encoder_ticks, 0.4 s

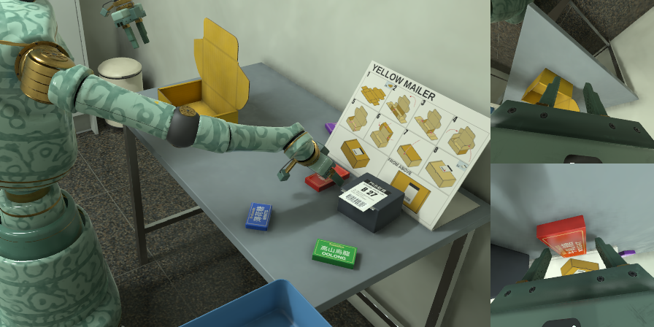R joints 79 39 -78 36 107 -40 -13, 745 -440 21, 66 11 -74, -17 98 -1, 84. L joints 125 79 -115 118 123 -74 -1, 469 314 173, 23 -36 -90, 84 54 0, 45. Torso joints 254. Base. Camera -31 -1387 864, 40 73 -56, 89 -46 3
2945,2490,1163,2455,3270,1594,1895,84,3475,2943,740,3386,3452,1203,2035,45,254,0,0,2048

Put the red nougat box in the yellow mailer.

2944,2488,1164,2450,3272,1594,1892,53,3474,2943,740,3386,3451,1203,2035,45,254,0,0,2048
